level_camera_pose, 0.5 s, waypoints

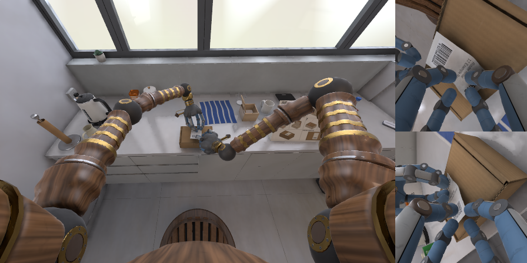R 32 714 506, -37 60 71, -39 59 -71, 21, tips 0 -20 178, 20 0 178, 0 20 177, -20 0 177. L -2 733 607, 28 83 -48, -90 40 16, 27, tips 0 22 178, 24 0 179, 0 -25 179, -22 1 178. Base. Head 0 52. Camera 828, 0 78 62, 100 0 0
R508678376463560571461559429021t500500500i500500500m500500500r500500500 L499683402528583452410540516027t500500500i500500500m500500500r500500500 B500500500 E500500

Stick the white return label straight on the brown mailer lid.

R515678381444567548492554416005t500504498i494500497m500495498r505500498 L499688401528583451410540516055t500528510m500499500r463503510
